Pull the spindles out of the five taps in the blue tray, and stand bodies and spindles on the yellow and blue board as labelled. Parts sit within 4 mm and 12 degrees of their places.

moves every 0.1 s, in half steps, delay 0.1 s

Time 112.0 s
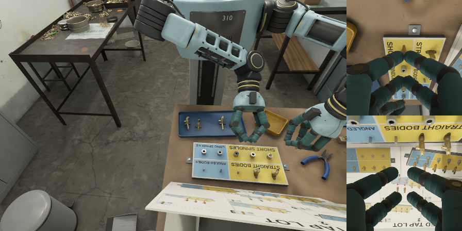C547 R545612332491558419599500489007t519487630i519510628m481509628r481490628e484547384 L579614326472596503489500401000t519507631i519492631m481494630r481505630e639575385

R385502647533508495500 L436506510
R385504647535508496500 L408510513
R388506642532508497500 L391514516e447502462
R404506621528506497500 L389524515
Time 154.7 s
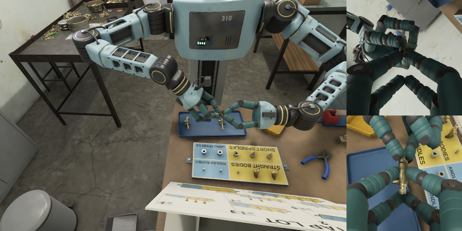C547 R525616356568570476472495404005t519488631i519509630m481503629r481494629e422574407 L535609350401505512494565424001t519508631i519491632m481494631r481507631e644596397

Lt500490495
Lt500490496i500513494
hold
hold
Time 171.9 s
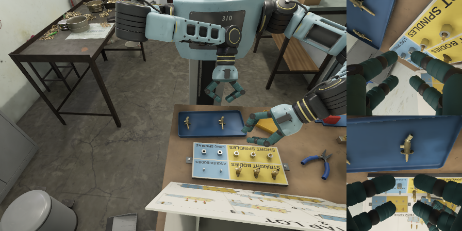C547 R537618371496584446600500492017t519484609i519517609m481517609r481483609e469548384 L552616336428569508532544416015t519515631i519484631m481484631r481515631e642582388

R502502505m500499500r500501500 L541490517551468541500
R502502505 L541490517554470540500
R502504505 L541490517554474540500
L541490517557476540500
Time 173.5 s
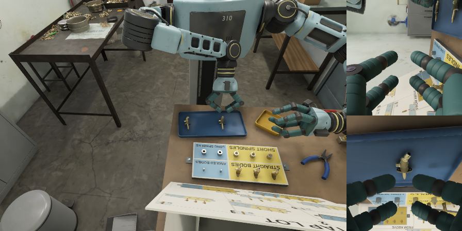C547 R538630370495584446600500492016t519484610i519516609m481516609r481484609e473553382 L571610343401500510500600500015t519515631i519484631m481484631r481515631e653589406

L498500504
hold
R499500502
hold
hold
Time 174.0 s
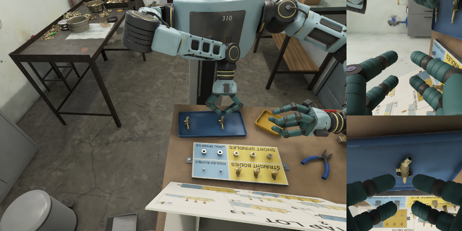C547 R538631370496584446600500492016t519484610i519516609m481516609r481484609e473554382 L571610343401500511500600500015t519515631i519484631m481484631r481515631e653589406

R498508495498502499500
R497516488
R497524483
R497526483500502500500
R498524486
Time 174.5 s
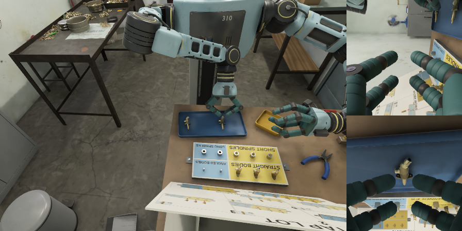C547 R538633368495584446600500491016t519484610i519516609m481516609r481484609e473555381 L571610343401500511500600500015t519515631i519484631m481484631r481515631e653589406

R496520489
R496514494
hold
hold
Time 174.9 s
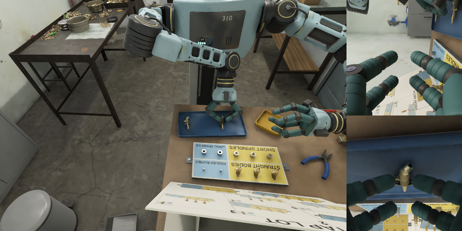C547 R538637366495584446600500490016t519484610i519516609m481516609r481484609e474557381 L571610343401500511500600500015t519515631i519484631m481484631r481515631e653589406

hold
Rt500506499i500495500m500495500r500505500
hold
Rr500505500
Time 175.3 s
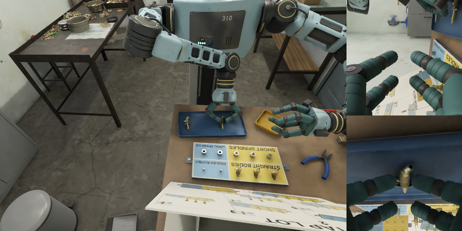C547 R538637366495584446600500490012t519486609i519514609m481514609r481485609e474557381 L571610343401500511500600500015t519515631i519484631m481484631r481515631e653589406

Rt500505500i500495500m500495500r500505500
Rt500505500i500495500m500495500r500505500
Ri500495500m500495500r500505500
Rt500504500i500495500m500495500r500505500
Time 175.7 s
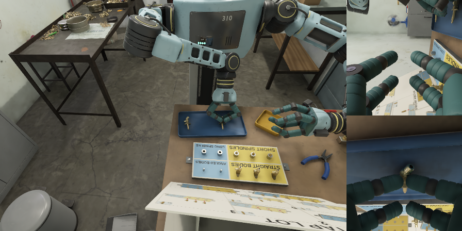C547 R538637366495584446600500490001t519492609i519509609m481508609r481491609e474557381 L571610343401500511500600500015t519515631i519484631m481484631r481515631e653589406

Rt500501499i500498498m500500499r500501499
Rt500502498i500496497m500498498r500502498
Rt500504496i500493494m500496496r500504496
Rm500495496r500505496
Rt500505496
hold
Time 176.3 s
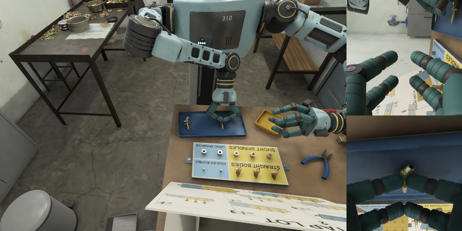C547 R538637366495584446600500490001t519492609i519509610m481506608r481494608e474557381 L571610343401500511500600500015t519515631i519484631m481484631r481515631e653589406

Ri500492494
Rt500505497
hold
hold
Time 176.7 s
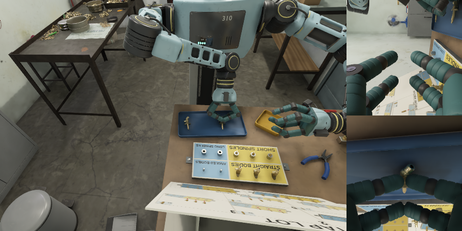C547 R538637366495584446600500490001t519492609i519509610m481506607r481494608e474557381 L571610343401500511500600500015t519515631i519484631m481484631r481515631e653589406

R499496502
R499490502
R499478502
R499464502500502500500
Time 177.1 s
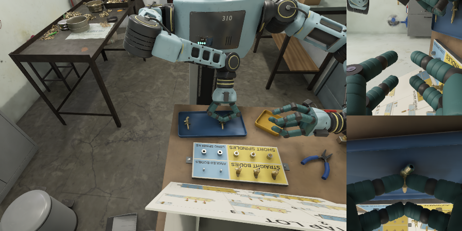C547 R538637366495584446600500490001t519492609i519509610m481506607r481494608e474557381 L571610343401500511500600500015t519515631i519484631m481484631r481515631e653589406

R497452501505508494500
R497448501515520487500
R496452498531548470500
R495460496544576457500
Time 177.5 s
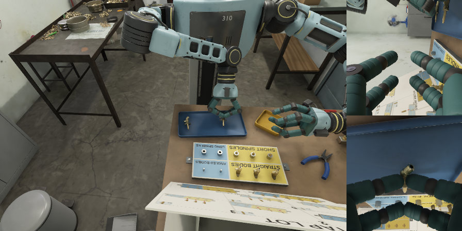C547 R538631366495585448599498487001t519492609i519509610m481506607r481494608e471554382 L571610343401500511500600500015t519515631i519484631m481484631r481515631e653589406

R497468492550602448500
R496474489550618448500
R497476488543630456500
R497476488536634466500
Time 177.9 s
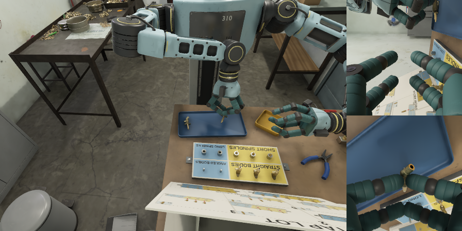C547 R538626365499596472579484441001t519492609i519509610m481506607r481494608e463558382 L571610343401500510500600500015t519515631i519484631m481484631r481515631e653589406

R497478488530638474500
R497478488524638480500
R497478488519640487500 L497498503
R497478488515640492500 L492498503
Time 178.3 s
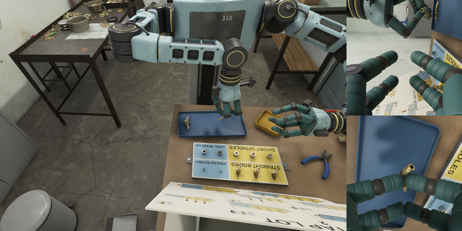C547 R538622363502600491516490402001t519492609i519509610m481506607r481494608e461561382 L571610343401500511500600500015t519515631i519484631m481484631r481515631e653589406

R497478488511640494500 L483500503
R497478488509640495500 L474502503
R497478488504638495500 L463502505
R497478488503640495500 L457502507
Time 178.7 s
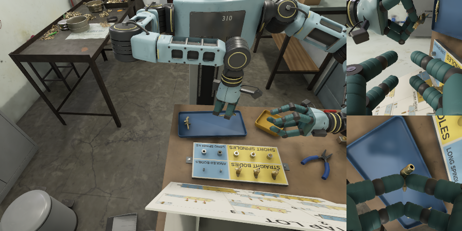C547 R537619361501600497444499417001t519492609i519509610m481506607r481494608e462561382 L569610343401500511500600500015t519515631i519484631m481484631r481515631e653589406

R496478489502640492500 L454504505
R496478489501640489500e491480505 L453504507e488506483
R497480488502640486500e483480508 L452504504498500499500
R496484485505640480500 L451504506
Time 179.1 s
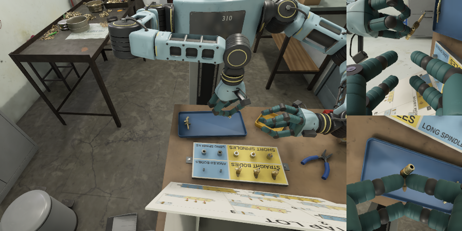C547 R537616359503600497402502478001t519492609i519509610m481506607r481494608e462559382 L563611344401500511500600500015t519515631i519484631m481484631r481515631e651591404

R495486482509640476500 L452504504
R493488481512638470500 L451504506
R493488481519638463500 L454504505
R491490481526636455500 L455504506
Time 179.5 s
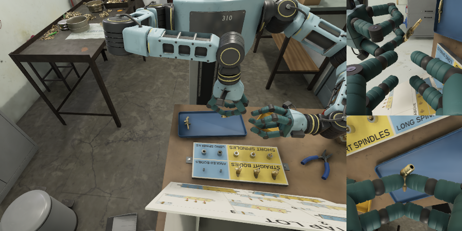C547 R537613356512599495415513551001t519492609i519509610m481506607r481494608e458557384 L555612344401500511500600500015t519515631i519484631m481484631r481515631e649592401

R491492481536632442500 L463502505
R491492481545622432500 L471502504
R490494484542600433500 L480500504
R491496487536576442500e430544536
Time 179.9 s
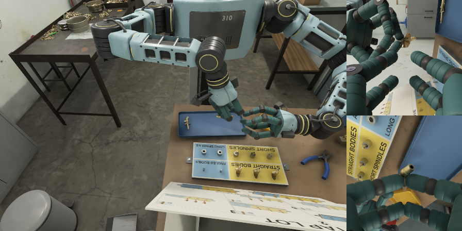C547 R537612353536593495474515595001t519492609i519509610m481506607r481494608e447561387 L549613344401500511500600500015t519515631i519484631m481484631r481515631e647594399

R494496493523546460500
R496498498513524477500
hold
hold
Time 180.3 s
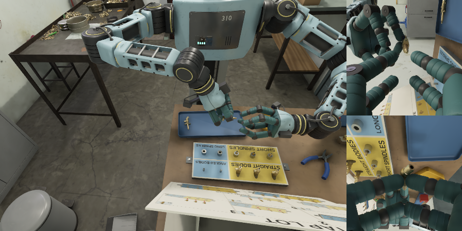C547 R536611351557582493510502600001t519492609i519509610m481506607r481494608e438567392 L548613345401500511500600500015t519515631i519484631m481484631r481515631e647594399

hold
R499498502
L497500503
L488502503502502501500
L479504503
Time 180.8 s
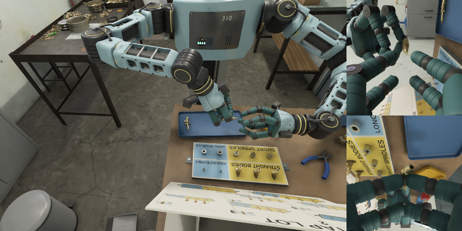C547 R536611351558581493511501599001t519492609i519509610m481506607r481494608e437567392 L548613345401500511500600500015t519515631i519484631m481484631r481515631e647594399

L471504504
L469504505502500501500
L473502505
L478500505
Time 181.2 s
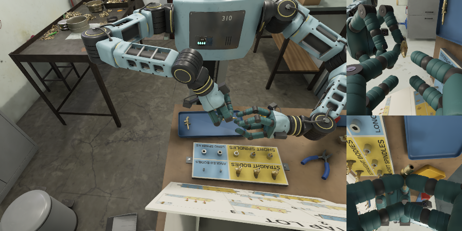C547 R536611351558581493511501599001t519492609i519509610m481506607r481494608e438567392 L545614345401500512500600501015t519515631i519484631m481484631r481515631e645596398

L485498504
hold
hold
hold
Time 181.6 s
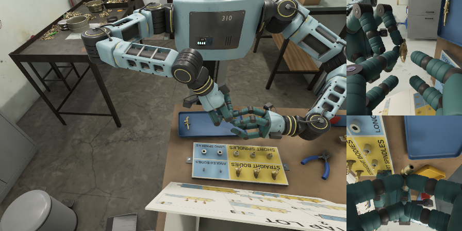C547 R536611351558581493511501599001t519492609i519509610m481506607r481494608e438567392 L542614345401499511500600501015t519515631i519484631m481484631r481515631e644597397

Lt500495500i500505500m500504500r500496500
hold
Li500505500m500504500
Lt500495500i500505500m500504500r500496500
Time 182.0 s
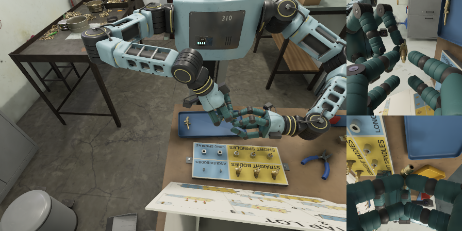C547 R536611351558581493511501599001t519492609i519509610m481506607r481494608e438567392 L542614345401499511500600501007t519511631i519488631m481487631r481512631e644597397

Lt500495500i500505500m500504500r500496500
Lt500495500i500506500m500504500r500496500
Lt500501499i500501499m500504500r500496500
Lt500501499m500504500r500496500
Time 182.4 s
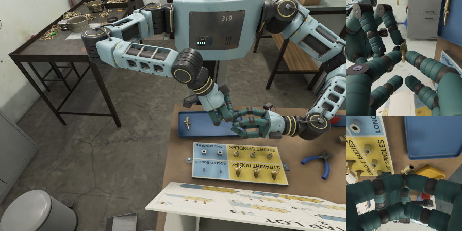C547 R536611351558581493511501599001t519492609i519509610m481506607r481494608e437567392 L542614345401499511500600501003t519508632i519490632m481491631r481508631e644597397

Lt500496499i500506498m500501500r500499500
Lt500492498i500511496m500506497r500494497
Lt500488496i500516494m500511494r500489494
Lt500488495i500518492m500513493r500487493
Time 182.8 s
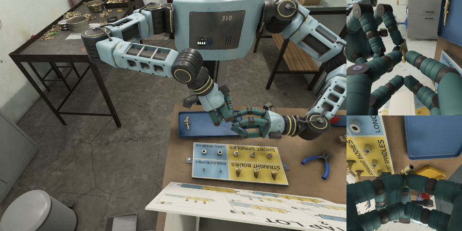C547 R536611351558581493511501599001t519492610i519509610m481506607r481494608e438567392 L542614345401499511500600501001t519508631i519490632m481493631r481506631e644597397

hold
hold
Lr500489494
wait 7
Rt500502499i500496497m500498499r500502499
Rt500500501i500500499m500500501r500501500
Rt500498500i500502500m500502500r500498500
Rt500495500i500505500m500504500r500496500
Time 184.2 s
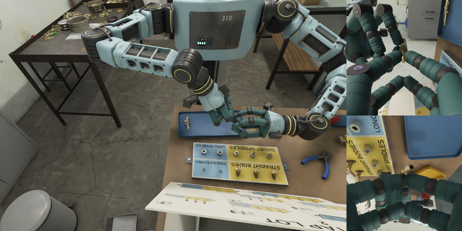C547 R536611351558581493511501599001t519492610i519509610m481506608r481494608e438567392 L542614345401499511500600501000t519507631i519491632m481494630r481506630e644597397

Rt500489499i500511500m500510500r500489500
Ri500509499m500511500r500489500
Rm500509501r500491501
hold
